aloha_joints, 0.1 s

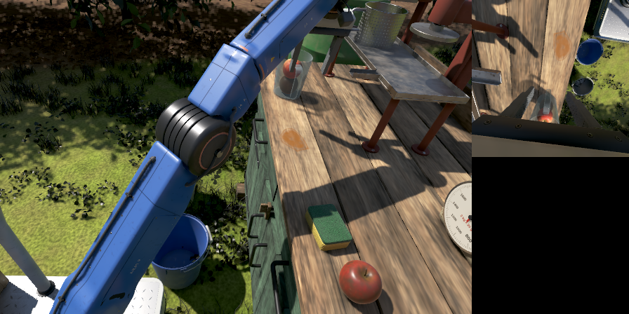R joints -44 36 26 9 109 -43, 839 529 1040, 1 22 -97, -100 0 -1, 84. Camera 572 -263 1392, 8 74 -67, 100 -3 9
[-0.760, 0.627, 0.446, 0.165, 1.902, -0.747, 0.66]

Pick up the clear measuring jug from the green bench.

[-0.780, 0.666, 0.407, 0.163, 1.900, -0.737, 0.47]
